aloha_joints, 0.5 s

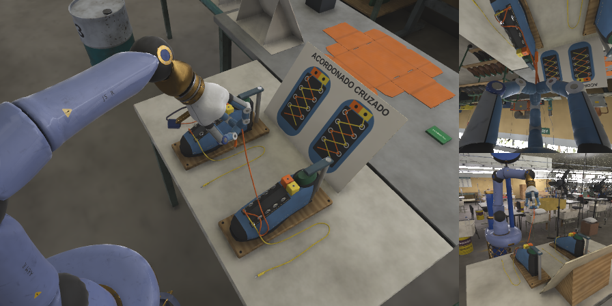R joints -5 1 22 97 -32 59 0, 532 112 345, 57 -21 -79, 68 66 32, 0, tips 0 -7 133, 7 4 134, -6 3 134. Torso joints 454. Base. Camera 279 -277 856, 31 53 -79, 86 -50 0
[-0.081, 0.018, 0.390, 1.687, -0.557, 1.029, -0.008, 0.00, 0.000, -0.007, 0.133, 0.007, 0.004, 0.134, -0.006, 0.003, 0.134, 0.454, 0.000, 0.000, 0.000]

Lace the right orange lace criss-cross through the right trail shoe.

[-0.076, 0.010, 0.385, 1.689, -0.538, 1.018, -0.041, 0.00, 0.000, 0.000, 0.128, -0.003, -0.002, 0.127, 0.003, -0.002, 0.127, 0.454, 0.000, 0.000, -0.001]
